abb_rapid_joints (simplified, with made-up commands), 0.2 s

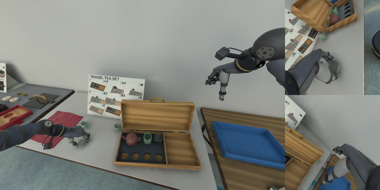R joints 82 55 -47 107 -112 101 -139, 541 -284 389, 0 0 -100, 100 0 0, 96, tips 15 -12 123, 21 106 124, 4 106 125, -13 107 122, -28 104 102. L joints 72 73 -104 84 131 -40 -76, 479 399 15, 0 0 -100, -50 86 0, 38, tips 15 -20 124, 23 -73 125, 5 -73 125, -10 -41 60, -21 -40 55. Torso joints 710. Base. Camera 138 5 638, 81 4 -59, 5 -100 0
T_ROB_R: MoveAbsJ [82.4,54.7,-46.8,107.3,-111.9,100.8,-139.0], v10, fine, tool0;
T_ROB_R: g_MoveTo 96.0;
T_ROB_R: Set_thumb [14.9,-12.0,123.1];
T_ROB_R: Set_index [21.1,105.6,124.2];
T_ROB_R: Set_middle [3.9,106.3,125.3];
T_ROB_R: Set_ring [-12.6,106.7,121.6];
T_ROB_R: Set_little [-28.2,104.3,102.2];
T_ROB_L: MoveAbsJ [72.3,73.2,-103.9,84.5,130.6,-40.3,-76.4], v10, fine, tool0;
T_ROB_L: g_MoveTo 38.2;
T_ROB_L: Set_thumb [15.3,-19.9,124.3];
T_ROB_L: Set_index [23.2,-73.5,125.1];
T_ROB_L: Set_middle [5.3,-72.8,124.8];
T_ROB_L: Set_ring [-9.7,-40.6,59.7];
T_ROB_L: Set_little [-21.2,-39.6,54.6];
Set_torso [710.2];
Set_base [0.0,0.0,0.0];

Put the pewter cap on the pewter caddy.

T_ROB_L: g_MoveTo 23.6;
T_ROB_L: Set_thumb [19.2,-59.9,109.3];
T_ROB_L: Set_index [21.1,-51.8,119.1];
T_ROB_L: Set_middle [5.3,-53.5,117.8];
T_ROB_L: Set_ring [-9.8,-41.6,57.2];
T_ROB_L: Set_little [-21.2,-40.6,52.9];
